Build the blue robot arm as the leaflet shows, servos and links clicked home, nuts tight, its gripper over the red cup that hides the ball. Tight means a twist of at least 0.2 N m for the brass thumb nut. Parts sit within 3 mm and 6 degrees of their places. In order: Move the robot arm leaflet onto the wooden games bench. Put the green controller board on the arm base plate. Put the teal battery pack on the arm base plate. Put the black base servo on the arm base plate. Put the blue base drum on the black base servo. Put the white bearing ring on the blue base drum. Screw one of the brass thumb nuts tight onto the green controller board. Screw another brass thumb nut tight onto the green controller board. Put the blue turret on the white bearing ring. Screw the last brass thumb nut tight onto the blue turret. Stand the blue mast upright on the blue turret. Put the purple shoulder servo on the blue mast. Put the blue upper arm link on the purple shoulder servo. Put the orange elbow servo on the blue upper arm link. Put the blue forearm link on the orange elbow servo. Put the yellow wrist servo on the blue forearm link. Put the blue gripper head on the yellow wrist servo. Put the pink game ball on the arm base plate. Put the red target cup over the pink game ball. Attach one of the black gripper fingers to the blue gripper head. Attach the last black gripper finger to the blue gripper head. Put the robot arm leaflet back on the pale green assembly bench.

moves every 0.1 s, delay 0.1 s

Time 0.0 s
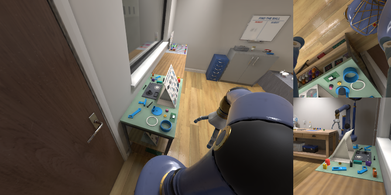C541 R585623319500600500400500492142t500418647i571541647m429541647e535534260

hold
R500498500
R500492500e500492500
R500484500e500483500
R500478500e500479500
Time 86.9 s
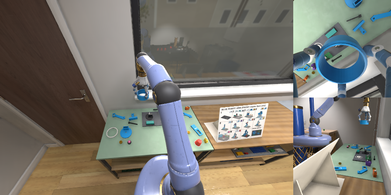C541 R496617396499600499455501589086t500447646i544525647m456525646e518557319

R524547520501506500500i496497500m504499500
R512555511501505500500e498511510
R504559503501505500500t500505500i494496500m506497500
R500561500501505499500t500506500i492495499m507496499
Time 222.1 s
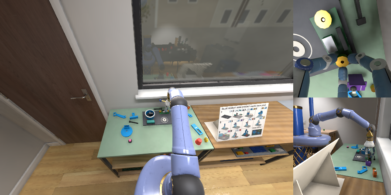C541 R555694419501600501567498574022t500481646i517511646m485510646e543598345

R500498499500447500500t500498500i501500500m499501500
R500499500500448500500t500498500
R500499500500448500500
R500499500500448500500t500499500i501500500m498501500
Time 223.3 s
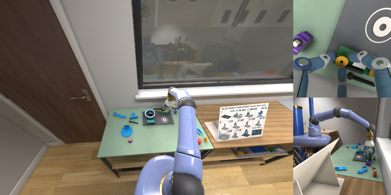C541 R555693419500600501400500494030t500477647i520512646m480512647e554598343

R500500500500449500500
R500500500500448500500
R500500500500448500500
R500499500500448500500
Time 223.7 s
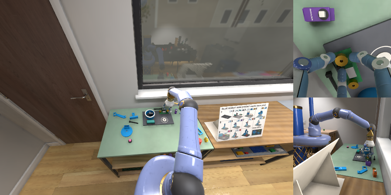C541 R555693419501600501434501425031t500477647i520512646m479511646e557600343

R500500499500452500500
R500503499500470500500m504505500
R500505500
R500505500
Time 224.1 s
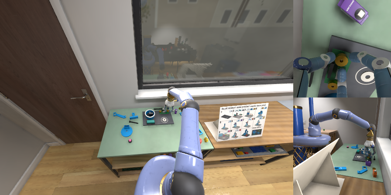C541 R555693419501600500484501401030t500477647i520512646m481511646e559602343

Rm498502501
Rm496502502
hold
Rt500504500i498499500m498500502
Rt500506500i493496501m501499502
Ri496498500
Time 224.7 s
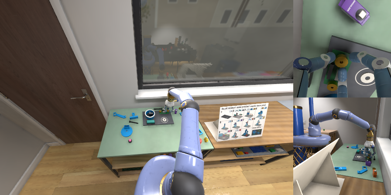C541 R555694419500600501484501401027t500478647i520512646m483511645e560602343

Rt500501500i495497500m497501501
R499501500500504500500t500503498i497498498m501498499
R499501500500522500500t500507497i493496496m505495497
R499501500500542500500t500511495i489494494m510493495
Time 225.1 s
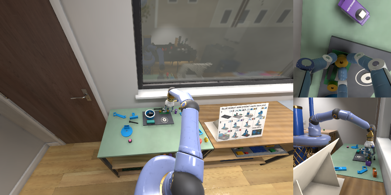C541 R555694419500600501478501402021t500481647i516509647m485510646e559602343

R500501500500550500500t500512495i488493494m510492495
R500501499500552500500i488494494m509492495
R500501499500551500500
R500501500499552500500m508491495
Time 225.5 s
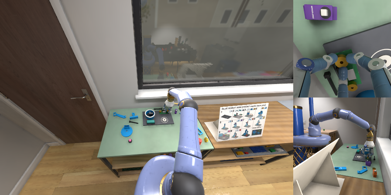C541 R555694419500600501424501436019t500482647i515508646m486510645e557600343

R500501500499552500500
R500501499500552500500
R500501499500551500500
R501501500499551500500
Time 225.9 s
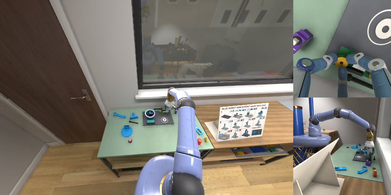C541 R555694419501600501400501509019t500482647i514509646m485510645e553599344

R501501500499552500500
R500501499500552500500
R500502499500552500500
R501502499500551501500
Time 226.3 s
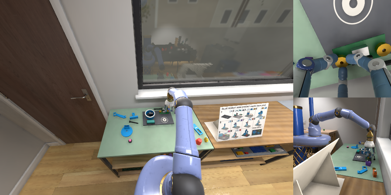C541 R555694419501600501435500576019t500482647i514508646m485510645e550598344

R501502499499552501500
R501501499499552500500
R500502499499551500500
R500502498500552500500
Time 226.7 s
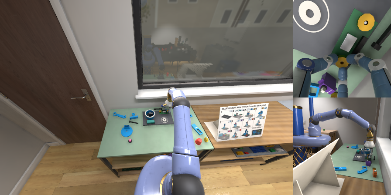C541 R555694419500600501507499600019t500483646i514510646m485510645e546599345

R500501498500552500500
R500501498499548500500
R500502499499530500500i489492495m509489495
R500502498500510500500
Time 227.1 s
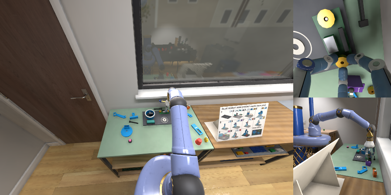C541 R555694419501600501574499567019t500483646i515510646m486511645e543599345

R500501498
hold
hold
R500500499t500507497i491494496m507492496
R500499499499496500500t500502499i497498499m502497499
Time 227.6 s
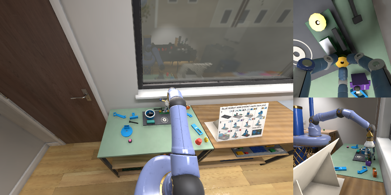C541 R555694419501600501580498560019t500483646i515510647m486510645e542598345

R500498499500477500500t500499500i501500500m499500500
R500498498500457500500t500499500i501501500m499501500
R500497499500448500500t500498500i502500500m499501500
R499497500500445500500t500498500i502499499m498502500
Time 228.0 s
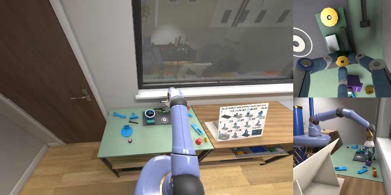C541 R555693419501600501557498582023t500481647i517512647m485511646e543598345

R500498500500446500500t500497500i502500499m497502500
R500499500500446500500t500497500i503501500m497501500
R500500500500446500500i502501500
R500500500500445500500m498499501
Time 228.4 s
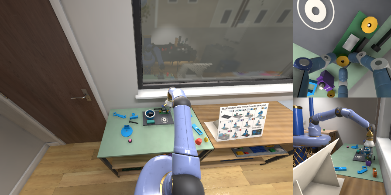C541 R555693419500600501479499598028t500478647i519511647m482513646e548597344

R500500499500446499500
R500500498500447499500i503497500
R500499500500446500500i503497500
R500500500500446500500i501499500
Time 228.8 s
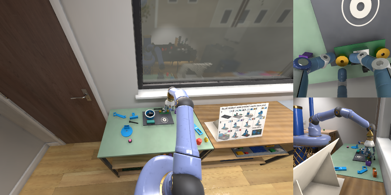C541 R555693419501600501414500551030t500477647i519513646m480512647e551597344

R500500500500447499500
R500499500500447499500e511504498
R500499500500446500500
R501500500500446500500
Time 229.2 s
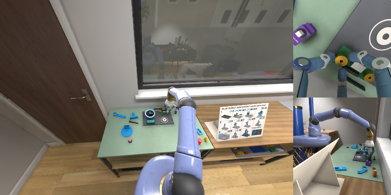C541 R555693419501600501404501472030t500477647i520512646m480512647e556599343

R500500500500446500500
R500500500500450500500
R500503500500469500500
R500506500
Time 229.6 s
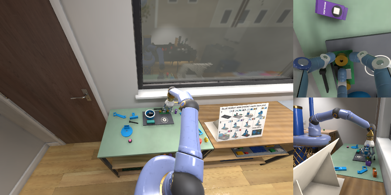C541 R555693419501600500453501412030t500477647i520512646m480512647e559601343

Rm499501500
R500504500
Rm496502502
Rm495503502
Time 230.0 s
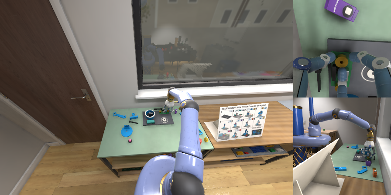C541 R555694419501600500462501408028t500477647i520512646m483510645e559602343

Rt500503500i498499500m495502502
Rt500505500i493496500m496502502
Rt500505500i496498500
Ri496498500
R499502499500504500500t500502499i499500499m497501501
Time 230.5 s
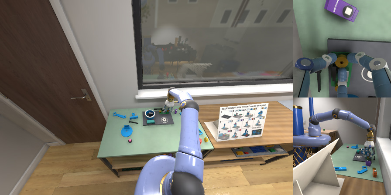C541 R556694419501600501462501408023t500480647i516509647m483510645e559602343

R499502499500523500500t500505498i495497498m502498500
R499502499500544500500t500509496i491495495m506495497
R499502500500553500500t500511495i488494494m508493496
R499501500500555500500
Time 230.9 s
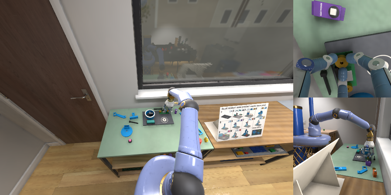C541 R556694419501600501433501425020t500482647i515507646m484510645e558601343

R499501500500555500500t500509496i489496495
R499501500499555500500
R499501500499555501500
R499502500500555501500
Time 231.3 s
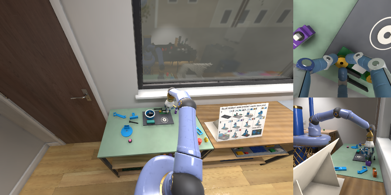C541 R555694419501600501400501497019t500483646i514507645m485510644e554600344

R500502500500555500500
R500502500499555500500
R500502500499555500500
R501502500500555500500i489497496m508492496
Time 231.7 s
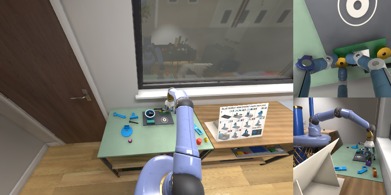C541 R555694419500600501430500572018t500483646i514507645m485510644e551599344

R501502500500556500500
R501502499500555500500
R501502499499556500500
R501502499499555500500
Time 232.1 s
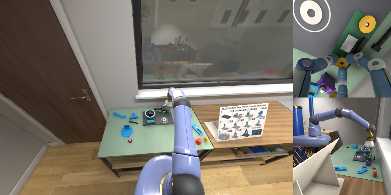C541 R555694419500600501505499600019t500483646i514508646m485510644e547598345

R501503499500555500500i488497495m507491496
R501502499500551500500
R502502498500533500500
R502503498499513500500
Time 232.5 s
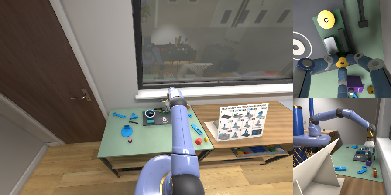C541 R555694419501600501575499567019t500483646i514509646m485510645e543598345

hold
hold
R501501498t500506498i491498496m506494497
R501500498500497500500t500502499i497499499m502498499
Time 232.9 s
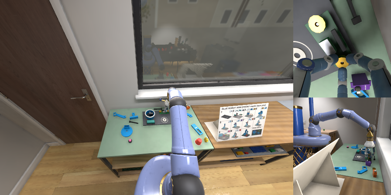C541 R555694419501600501581499558018t500483646i514509646m485510644e542599345

R501499498500478500500t500499500i501500500m499500500
R502498498500457500500t500499500i501500500m499500500
R501497499500447500500t500498500i501500500m498501500
R500497500500445500500t500498500i501500500m498502500
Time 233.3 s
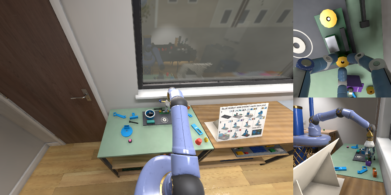C541 R555694419501600501558499581022t500482646i516510647m484510645e544598345

R500498500500446500500t500498500i501500499m499501500
R501499500500446500500t500497500i503501500
R500500500500446499500m499500501
R500500500500446499500t500498500
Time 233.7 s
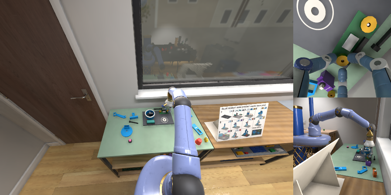C541 R555693419500600501480499598025t500479646i518510646m482511645e548597344

R499500500500446500500i502501500m498500501
R500500500500445500500t500499500i501501500m499500501
R500499500500446500500m499500501
R500499500500446500500
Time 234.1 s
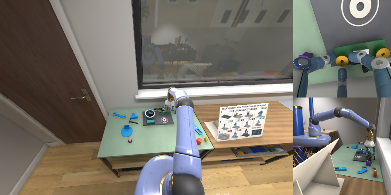C541 R555693419501600501414500551029t500477646i520511646m481511646e552598344

R500500500500446500500
R500500499500446500500
R500500500501446500500
R500500500501446499500
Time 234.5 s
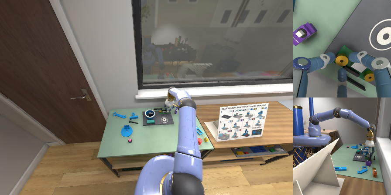C541 R555693419500600500404500472030t500477646i520512646m480512647e555599343

R500500500500445499500
R500500500500449500500
R501503500500468500500
R500506498
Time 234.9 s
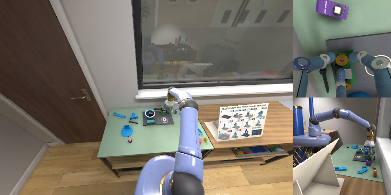C541 R555693419501600501453501412031t500477646i520512646m478508647e558601343

R500505498m502504500
R500504498
Rm501506501
Rm502507501
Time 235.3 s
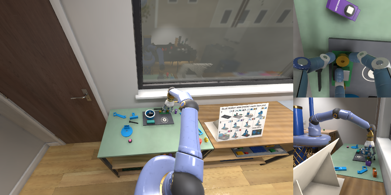C541 R555694420501600501462501407030t500477646i520512646m478506645e558602343

Rt500502500i498499500m504507501
Rt500504500i496498500m508503501
Rt500504500m510501501
Rt500504500i496497500m505504501
Rt500504500i501500500m503505501
Rt500500501i499499499
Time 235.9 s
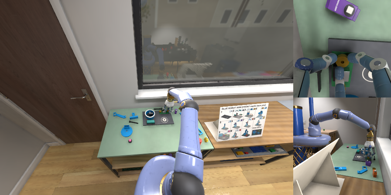C541 R555694419501600501462501407022t500481646i517510647m483504646e558602343

Rt500503498i494496497m508502498
Rt500506496i489494495m512499495
R500502498500504500500t500509496i487492494m515497494
R500501498500523500500i488493494
R501501499499544500500
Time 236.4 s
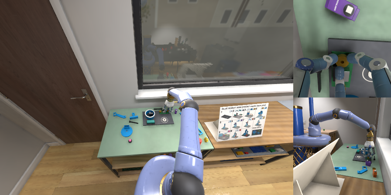C541 R555694419501600501460502408019t500482646i516509646m484503645e558601343

R501501499499553500500t500509496
R501502498500556500500i487495494m513497494
R500502498500556500500
R500502498499555501500e496500500
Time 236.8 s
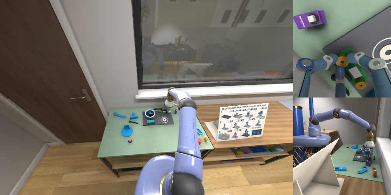C541 R555694419501600502410502457019t500483646i516509646m484504646e555600343

R500502498499555501500
R500502498499556501500
R499502498499556500500
R499502498499556500500
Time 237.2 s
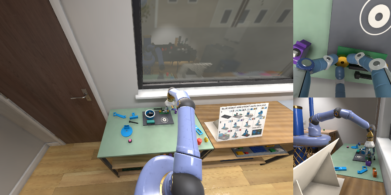C541 R556694419500600501411500546019t500483646i516510646m484504646e552599344

R499502499500555500500
R499503499500556501500t500507497i488496495m513494494
R499503499499556501500
R499503499499556500500
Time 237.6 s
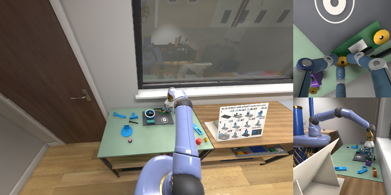C541 R556694419500600501463499593018t500484645i516509646m484505646e549598345

R499502499500556500500
R499502499500556500500
R500503500499555500500
R500503500500552501500
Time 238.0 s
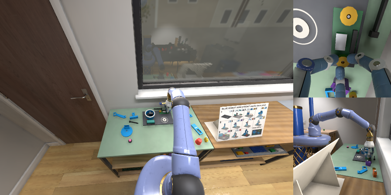C541 R555694419501600501543499590018t500484645i516510646m484505646e545598345

R500502500500533500500
R500502500500513500500
hold
hold
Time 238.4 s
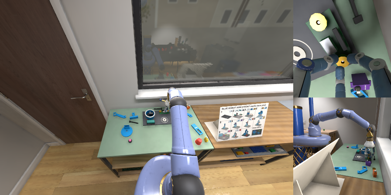C541 R555694419501600501581499559018t500484645i516510646m484504646e543598345

hold
R500501500t500503498i493498497m507497497
R500500500500497500500t500501500i499500500m501500500
R500498500500478500500t500499500i501500500m499500500
R500497500500458500500t500499500i501501500m499501500
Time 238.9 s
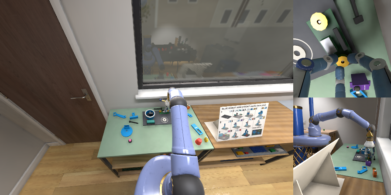C541 R555694419501600501576499564020t500483646i517511647m483504646e543598345

R500497500500449500500t500498500i502500500m499502500
R500497500500446500500t500497500i502501500m498502500
R500498500500446500500t500497500i502501500m497503500
R500499500500446500500t500497500m498504500
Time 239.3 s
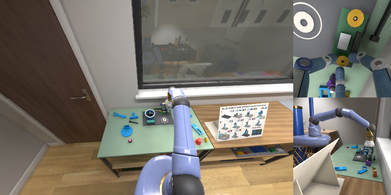C541 R555693419500600501510499599025t500480646i518512647m481506646e546597344

R500500500500446499500i501500500m499504501
R500500500500445499500t500498501m500504501
R500500500500445500500
R500500500500446500500i501500500m500501500
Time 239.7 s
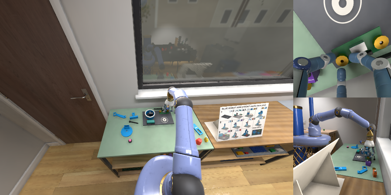C541 R555693419501600501434500575029t500477646i519512646m480511647e550598344

R500500500500447500500
R500499500500447500500
R500499500500446500500
R500500499500446500500
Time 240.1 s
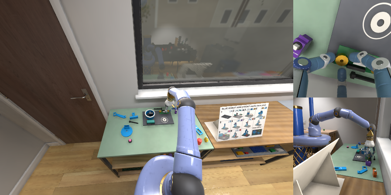C541 R555693419501600501400501503030t500477647i520512647m480511647e553599344

R500500500501446500500
R500500500501446500500m500501500
R500500500500446500500
R500500500500449499500
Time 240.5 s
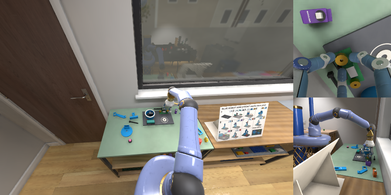C541 R555693419500600501430501429030t500477647i520512647m480512647e557600343

R500503499500469499500
R500507498500489500500
R500506498m502504500
hold
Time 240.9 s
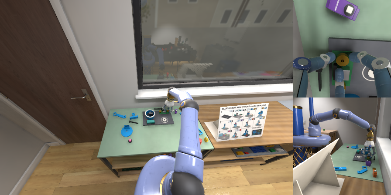C541 R555694420500600501462501408030t500477647i520512647m478506646e559601343

Rm502506501
Rm503509501
Rt500503500i498498500m504507501
Rt500505500i496497500m508503501
Rt500505500m510501501
Rt500505500i496498500m507503501
